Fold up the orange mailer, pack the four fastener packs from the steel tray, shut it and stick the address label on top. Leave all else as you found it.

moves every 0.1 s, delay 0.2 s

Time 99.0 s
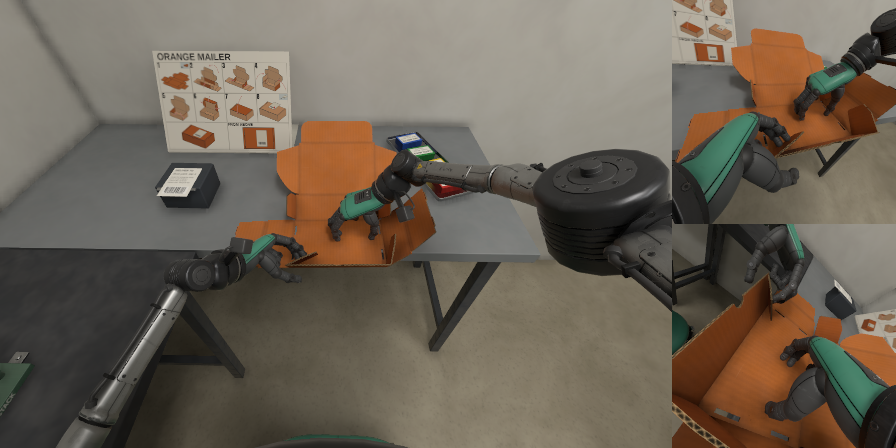C547 R512640369499600502400498506066t516505624i524587624m506584624r490541564l479539559e564555303 L480634341570571500499500400043t515482624i524424625m506424625r490460566l478461560e421606237 E502546

L469499520
L460505517i499500500
L454510515e486493505
L453512513
L465510511
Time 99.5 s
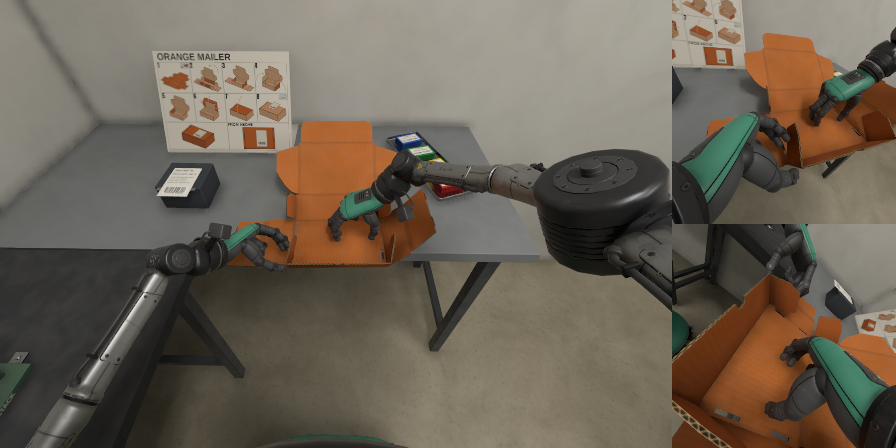C547 R512640369499600502400498506066t516505624i524587624m506584624r490541564l479539559e564555303 L469633348571571500499500400042t515482625i524425625m506425625r490460566l478461560e415604242 E502546

L482506507
L496503504
hold
hold
Li500499500
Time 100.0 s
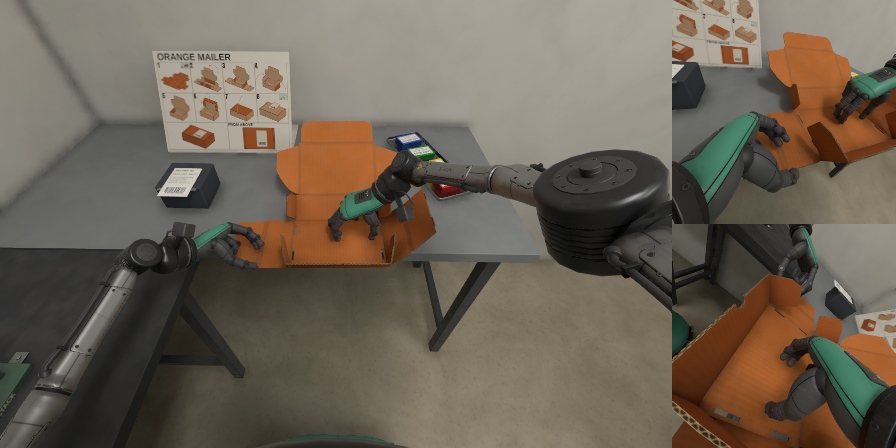C547 R512641369499600502400498506066t516504624i524587624m506584624r490541564l479539559e564555303 L455636351571571500499500400042t515482625i523425625m506425625r490460566l478461560e412602243 E502546

Lt500507501i501489500m500495501r500500502
Lt498526499i500470496m500481499r499497518l501501507
Lt498541492i499457488m499461493r496473543l499491531
Lt498542485i497460484m498455486r495430543l494455544
Lt501531482m498469487r497415519l489419520
Lt499516488i499487491m499485491r500442499l492427495
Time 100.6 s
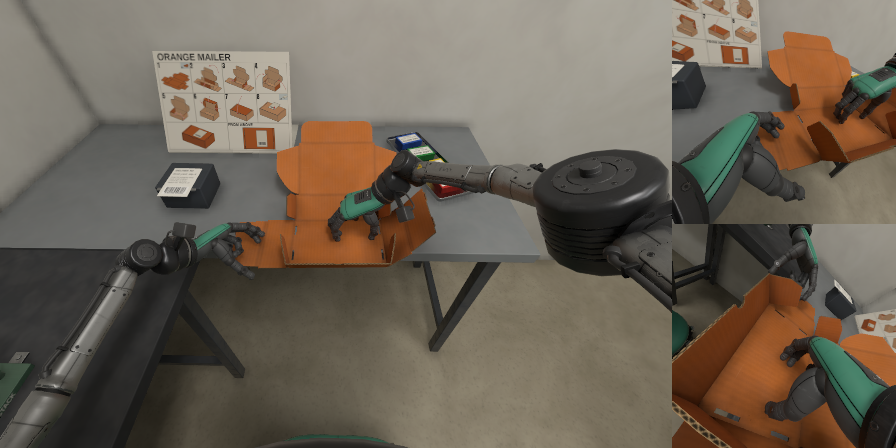C547 R512641369499600502400498506066t516504624i524587624m506584624r490541564l479539559e564555303 L455636351571571500499500400096t514513622i523389619m506397622r488449599l478460581e412602243 E502546

Lt502506494m499492494r503477492
Lt501502498r502490494l501488489
L501500507l501495495
L502495523496499499500
L504490540494498498500l499498498
